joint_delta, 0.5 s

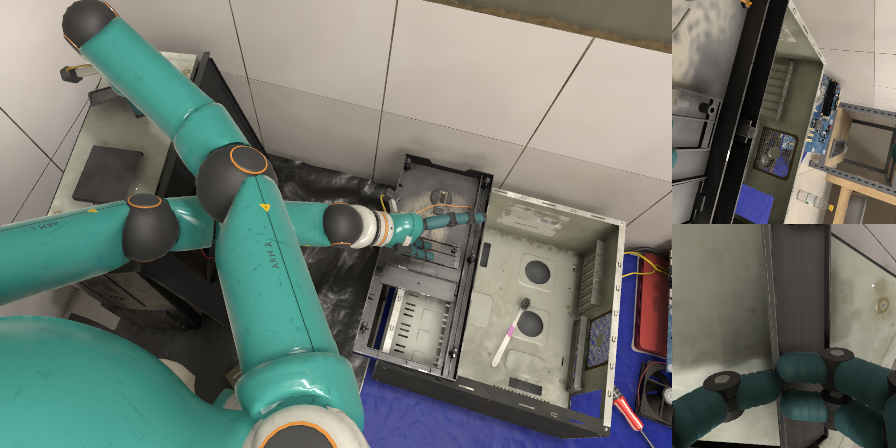R joints 128 -2 -53 40 50 -78 27, 655 257 451, 27 23 -93, 75 56 36, 0, tips 0 -10 131, 12 5 130, -12 5 130. L joints 104 0 -71 42 -138 11 12, 614 -343 304, 37 -80 -47, 20 -42 89, 126, tips 0 75 145, 12 -74 146, -12 -74 146. Torso joints 17. Camera 205 -245 1163, 39 12 -91, 29 -96 0

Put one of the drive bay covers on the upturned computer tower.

R493500498502496507501500t500504498i500496498m500497498 L500500499499502499500500t500500500i500499500m500500499
